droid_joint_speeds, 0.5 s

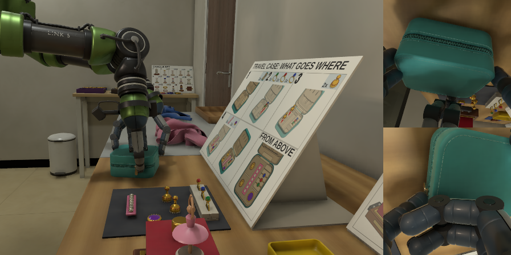R joints -31 9 76 -27 -88 -72, 478 -11 841, 2 25 -97, -28 93 23, 0, tips 0 -28 146, 12 -22 97, -12 -22 97. L joints -11 -8 90 21 -40 -162, 464 49 850, -1 -53 -85, 99 9 -8, 92, tips 0 53 146, 12 -56 147, -12 -55 146. Torso joints 762. Base. Camera 633 -632 1040, -6 98 -20, 100 7 3

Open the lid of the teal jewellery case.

[0.01, -0.13, 0.18, 0.27, -0.29, 0.74, 1.00, 0.000, -0.002, 0.000, 0.000, 0.000, 0.000, 0.000, 0.000, 0.000, 0.00, 0.00, 0.00, 0.00, 0.00, 0.00, 0.39, 0.000, 0.000, 0.000, 0.000, 0.000, 0.000, 0.000, 0.000, 0.000, 0.000, 0.000, 0.000, 0.000]
